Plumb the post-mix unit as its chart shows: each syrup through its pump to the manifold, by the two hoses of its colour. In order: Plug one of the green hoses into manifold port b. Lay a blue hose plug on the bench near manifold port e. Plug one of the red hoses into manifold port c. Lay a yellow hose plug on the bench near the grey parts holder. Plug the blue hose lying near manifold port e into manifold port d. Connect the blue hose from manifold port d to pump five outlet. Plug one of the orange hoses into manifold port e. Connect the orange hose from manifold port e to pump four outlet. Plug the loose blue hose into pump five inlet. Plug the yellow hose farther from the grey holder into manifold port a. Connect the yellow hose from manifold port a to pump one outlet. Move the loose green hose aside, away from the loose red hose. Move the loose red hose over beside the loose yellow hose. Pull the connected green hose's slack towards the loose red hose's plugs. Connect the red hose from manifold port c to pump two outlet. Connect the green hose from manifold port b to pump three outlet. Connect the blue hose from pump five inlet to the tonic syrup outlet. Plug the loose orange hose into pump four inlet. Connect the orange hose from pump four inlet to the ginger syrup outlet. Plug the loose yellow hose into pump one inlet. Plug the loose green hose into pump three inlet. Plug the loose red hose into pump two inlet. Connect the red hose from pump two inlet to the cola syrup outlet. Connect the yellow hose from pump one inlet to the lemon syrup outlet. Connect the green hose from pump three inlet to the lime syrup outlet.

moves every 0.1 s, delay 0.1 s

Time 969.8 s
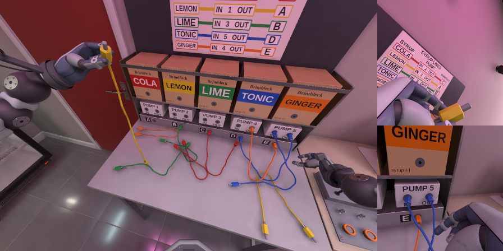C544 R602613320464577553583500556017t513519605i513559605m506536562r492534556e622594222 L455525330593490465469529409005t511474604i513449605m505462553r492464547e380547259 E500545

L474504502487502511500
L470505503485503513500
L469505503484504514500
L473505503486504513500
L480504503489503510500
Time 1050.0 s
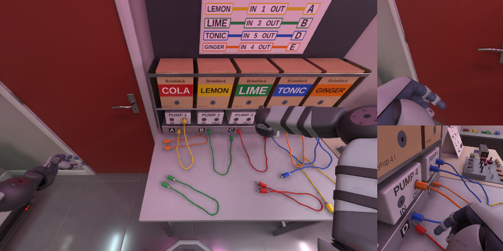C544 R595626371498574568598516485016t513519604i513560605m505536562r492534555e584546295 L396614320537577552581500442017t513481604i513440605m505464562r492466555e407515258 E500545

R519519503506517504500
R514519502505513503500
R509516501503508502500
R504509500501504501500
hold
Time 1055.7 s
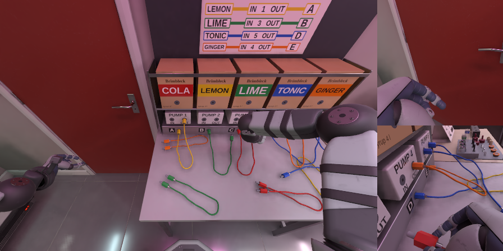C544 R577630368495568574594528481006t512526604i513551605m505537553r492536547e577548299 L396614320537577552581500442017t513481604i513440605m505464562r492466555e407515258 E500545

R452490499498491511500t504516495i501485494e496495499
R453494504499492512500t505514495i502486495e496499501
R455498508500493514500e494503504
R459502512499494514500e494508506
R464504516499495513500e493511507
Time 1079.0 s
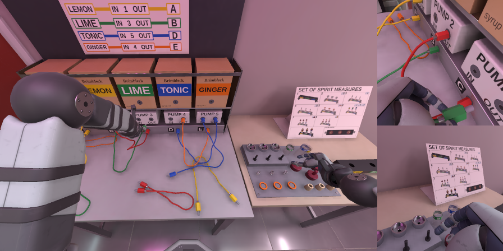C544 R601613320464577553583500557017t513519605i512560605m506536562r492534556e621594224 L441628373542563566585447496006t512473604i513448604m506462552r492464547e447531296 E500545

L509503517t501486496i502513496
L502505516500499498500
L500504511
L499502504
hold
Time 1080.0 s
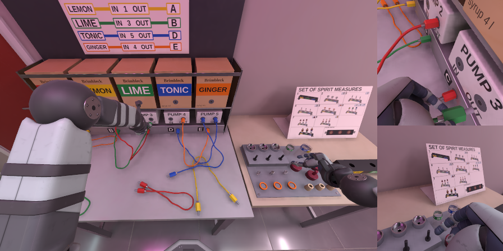C544 R601613320464577553582500557017t513519605i512560605m506536562r492534556e621594223 L445630380543560567581441500005t511473604i513447605m506462552r492464547e447536299 E500545

hold
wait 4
L499499501500498500500
L500499502500495500500
L500499504500493500500
L500500505501492500500
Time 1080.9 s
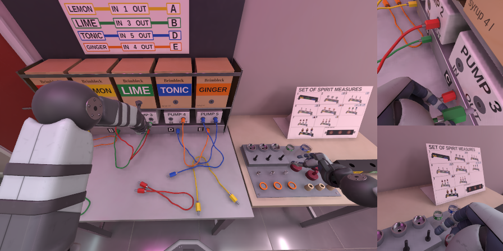C544 R601613320464577553583500557017t513519605i512560605m506536562r492534556e621594223 L446630381541560569581441503005t510473604i513447605m506462552r492464547e448536299 E500545

L500500504501493500500
L500500502500496500500
L499499503500498500500
L498499503
L499499503501499500500
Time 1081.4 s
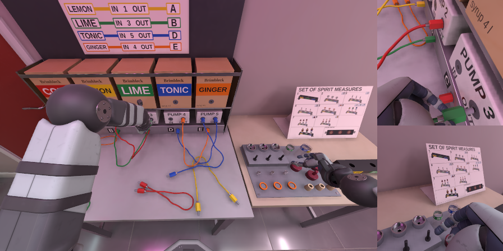C544 R601613320464577553583500556017t513519605i512560605m506536562r492534556e621594223 L446630384534560573580442510005t510473604i513447605m506462552r492464547e450538300 E500545

L499499503503498500500
L500500502504497500500
L500500502505497500500t505483494i503517494
Lt505480492i504520492
Lt505477491i504523490
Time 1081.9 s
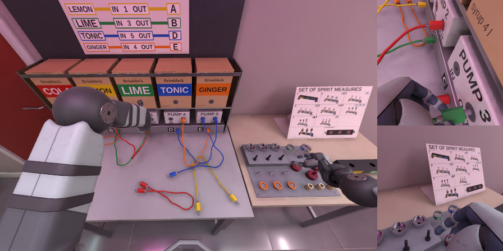C544 R601613320464577553582500557017t513519605i512560605m506536562r492534556e621594224 L446630385531556577580441511005t509472604i513447605m506462552r492464547e451540301 E500545

Lt506474489i503526488
Lt507472487i502529485
Lt508471485i503530484
Lt509471485
Lt509469484i506530483
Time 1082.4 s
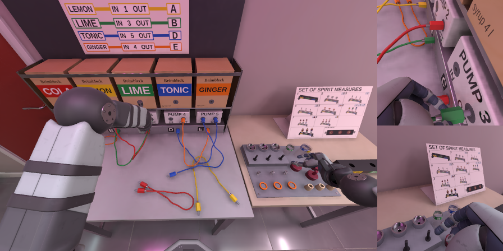C544 R601613320464577553582500557017t513519605i512560605m506536562r492534556e621594224 L446630386531556577580441511002t507470603i514449604m506462552r492464547e451540301 E500545

L500498501502499499500t512459472i509539471
L501498502504497499500t512457470i509540469
L503497502506496500500i510541468e510504501
L504496503507496500500
L504497504508495500500
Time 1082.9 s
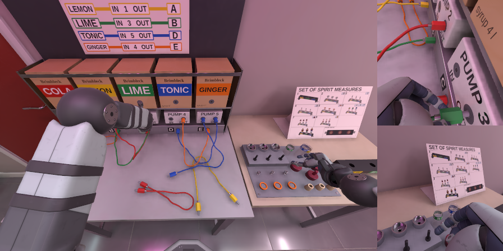C544 R601613320464577553582500557017t513519605i512560605m506536562r492534556e622594224 L446630386528552581579440511000t505468602i514447605m506462552r492464547e453540301 E500545

L504497505509494500500
L504496507508496500500
L503495509
L504494511
L504493513
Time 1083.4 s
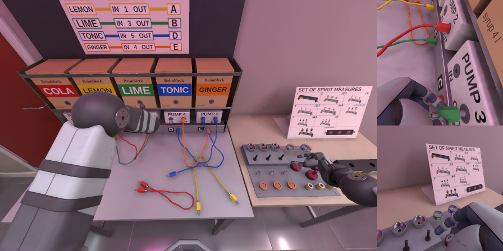C544 R601613320464577553583500557017t513519605i512560605m506536562r492534556e621594224 L447629387521544587579440512000t504464601i513442605m506462552r492464547e457543302 E500545

L505495511
L505494512t515465474i511550467
L505494513
L504494514
L503494514
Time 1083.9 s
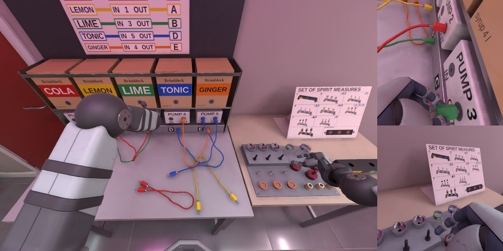C544 R601613321464577553583500557017t513519605i512560605m506536562r492534556e622593225 L448628390520544587579440512000t505461600i512438605m506462552r492464547e457544303 E500545

L503493514
L503494511
L503494511t513470476i513555466r499500499
L502494511
hold
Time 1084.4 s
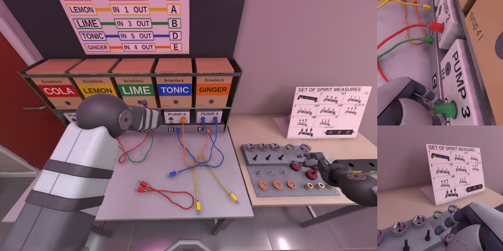C544 R601613321464577553583500557017t513519605i512560605m506536562r492534556e622593225 L449628391520545587579440513000t506458599i511435605m506462552r491464547e458544304 E500545

hold
L499498507t512472479i512554469
L496502503t509484491i508544482m500501503r500501502
L494504500t507507502i503521496m500500506r501502505
L494505499t506520504i501505500m500501508
L497503500t506518503i501500500m500501506r500501505
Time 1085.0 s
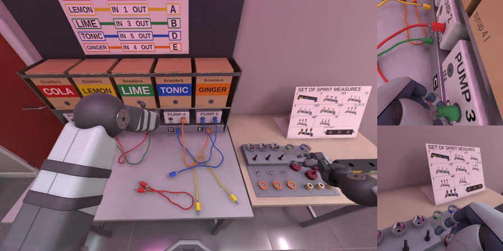C544 R601613320464577553583500556017t513519605i512560605m506536562r492534556e621593225 L447629390521543588579440511000t507465602i512441605m506463555r491465549e456544303 E500545

L499500498t504517502r500500507
L500495491499501500500t501506501i500499500m500500502r500499507
L499490483497503499500r500499506
L499486474496504499500t499498500
L499483466495504499500t499498500i500502500r499500500e498470482
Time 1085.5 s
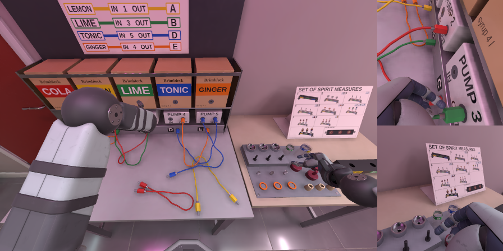C544 R601613320464577553582500557017t513519605i512560605m506536562r492534556e621594223 L446627384524545586579439510018t513483605i513439605m506464562r492466558e455540300 E500545

L500487456496503500500r500500498
L501492449497501500500r500500497
L502497445
L502498444499500500500
L501499444498500500500
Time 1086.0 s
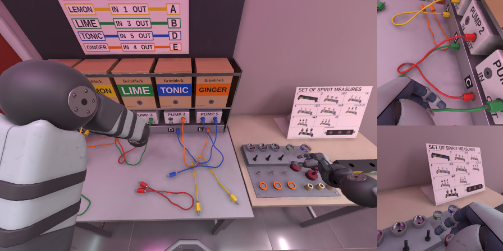C544 R601614320464577553582500557017t513519605i512560605m506536562r492534556e621594224 L447622359527550582579440511016t513481605i513440605m506464562r491466556e455525289 E500545

L501500445
L501500456e505490486
L501499470e497494492
L500499485499500500500e495497497
L498500495e498499500
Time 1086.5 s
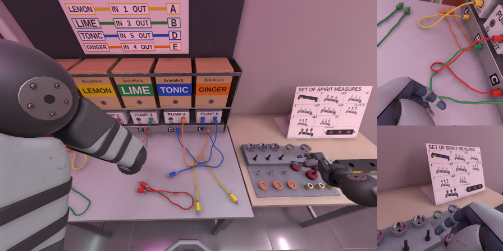C544 R601613320464577553582500557017t513519605i512560605m506536562r492534556e621593224 L448621337527551582579440512016t513481605i513440605m506464562r492466556e456517281 E500545

Le500500501
hold
hold
hold
L500499498
